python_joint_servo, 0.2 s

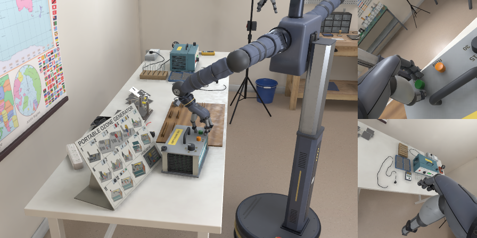R joints 41 122 -11 118 117 -71 19, 362 -411 545, 0 0 -100, 100 0 0, 96, tips 15 -12 123, 21 106 124, 4 106 125, -13 107 122, -28 104 102. L joints 63 89 -95 86 -80 95 9, 247 576 131, 0 -2 -100, 96 27 -1, 31, tips 15 -23 125, 24 -69 125, 6 -69 125, -10 -42 60, -21 -39 55. Torso joints 920. Base. Camera -538 1904 909, 51 -75 -42, -83 -56 0
right.servo_j([0.711, 2.129, -0.187, 2.059, 2.036, -1.234, 0.335])
right.gripper.move(0.096)
right.move_thumb(0.015, -0.012, 0.123)
right.move_index(0.021, 0.106, 0.124)
right.move_middle(0.004, 0.106, 0.125)
right.move_ring(-0.013, 0.107, 0.122)
right.move_little(-0.028, 0.104, 0.102)
left.servo_j([1.097, 1.559, -1.655, 1.498, -1.393, 1.655, 0.159])
left.gripper.move(0.031)
left.move_thumb(0.015, -0.023, 0.125)
left.move_index(0.024, -0.069, 0.125)
left.move_middle(0.006, -0.069, 0.125)
left.move_ring(-0.010, -0.042, 0.060)
left.move_little(-0.021, -0.039, 0.055)
torso.move(0.920)
base.move(0.000, 0.000, 0.000)

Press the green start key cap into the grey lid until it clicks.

left.servo_j([1.098, 1.561, -1.653, 1.500, -1.393, 1.659, 0.160])
left.gripper.move(0.032)
left.move_middle(0.006, -0.070, 0.125)
left.move_ring(-0.010, -0.040, 0.064)
left.move_little(-0.021, -0.039, 0.056)
